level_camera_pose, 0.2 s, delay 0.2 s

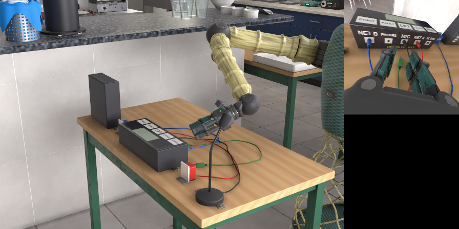R 92 659 1628, -90 42 -15, -16 1 99, 34. Base. Camera 731, 0 34 94, 100 1 0
R523665657410542485484501599034 B500500500

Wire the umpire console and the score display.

R516673658410542485484501599028
